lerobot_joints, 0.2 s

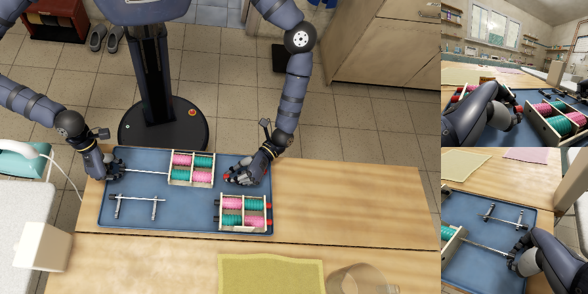R joints 32 59 -66 112 38 -50 95, 454 -198 34, -10 54 -83, 87 -36 -34, 5, tips 15 33 124, 16 59 126, 7 45 63, -10 43 56, -22 42 51. L joints 65 33 -124 55 47 51 82, 576 125 44, -10 -84 -53, -86 34 -38, 5, tips 15 -32 124, 16 -59 125, 7 -45 63, -10 -43 56, -22 -42 51. Torso joints 827. Camera 856 -84 937, -39 22 -89, 31 95 10
{"right_j1.pos": 32.4, "right_j2.pos": 59.1, "right_j3.pos": -66.0, "right_j4.pos": 111.9, "right_j5.pos": 37.9, "right_j6.pos": -49.6, "right_j7.pos": 95.3, "right_grip.pos": 5, "right_thumb_x.pos": 15.0, "right_thumb_y.pos": 32.5, "right_thumb_z.pos": 124.4, "right_index_x.pos": 15.5, "right_index_y.pos": 59.4, "right_index_z.pos": 125.8, "right_middle_x.pos": 6.7, "right_middle_y.pos": 45.0, "right_middle_z.pos": 63.1, "right_ring_x.pos": -9.9, "right_ring_y.pos": 43.3, "right_ring_z.pos": 55.7, "right_little_x.pos": -21.8, "right_little_y.pos": 41.6, "right_little_z.pos": 51.2, "left_j1.pos": 65.0, "left_j2.pos": 33.2, "left_j3.pos": -124.3, "left_j4.pos": 55.2, "left_j5.pos": 47.1, "left_j6.pos": 51.1, "left_j7.pos": 81.5, "left_grip.pos": 5, "left_thumb_x.pos": 14.8, "left_thumb_y.pos": -31.9, "left_thumb_z.pos": 124.0, "left_index_x.pos": 15.7, "left_index_y.pos": -58.7, "left_index_z.pos": 125.3, "left_middle_x.pos": 6.8, "left_middle_y.pos": -44.9, "left_middle_z.pos": 62.7, "left_ring_x.pos": -10.4, "left_ring_y.pos": -42.7, "left_ring_z.pos": 56.0, "left_little_x.pos": -21.8, "left_little_y.pos": -41.6, "left_little_z.pos": 51.1, "t1.pos": 826.6}

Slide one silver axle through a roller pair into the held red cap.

{"right_j1.pos": 32.6, "right_j2.pos": 58.1, "right_j3.pos": -65.9, "right_j4.pos": 111.7, "right_j5.pos": 37.6, "right_j6.pos": -50.3, "right_j7.pos": 95.6, "right_grip.pos": 0, "right_thumb_x.pos": 17.7, "right_thumb_y.pos": 49.4, "right_thumb_z.pos": 119.3, "right_index_x.pos": 18.1, "right_index_y.pos": 42.3, "right_index_z.pos": 119.6, "right_middle_x.pos": 6.7, "right_middle_y.pos": 45.1, "right_middle_z.pos": 63.1, "right_ring_x.pos": -10.1, "right_ring_y.pos": 43.6, "right_ring_z.pos": 55.4, "right_little_x.pos": -21.2, "right_little_y.pos": 40.9, "right_little_z.pos": 50.9, "left_j1.pos": 65.8, "left_j2.pos": 33.1, "left_j3.pos": -125.2, "left_j4.pos": 55.8, "left_j5.pos": 46.8, "left_j6.pos": 49.7, "left_j7.pos": 83.1, "left_grip.pos": 0, "left_thumb_x.pos": 17.0, "left_thumb_y.pos": -48.0, "left_thumb_z.pos": 118.5, "left_index_x.pos": 19.0, "left_index_y.pos": -42.4, "left_index_z.pos": 119.4, "left_middle_x.pos": 6.7, "left_middle_y.pos": -44.4, "left_middle_z.pos": 62.9, "left_ring_x.pos": -10.6, "left_ring_y.pos": -43.0, "left_ring_z.pos": 55.8, "left_little_x.pos": -21.3, "left_little_y.pos": -41.2, "left_little_z.pos": 51.6, "t1.pos": 826.6}
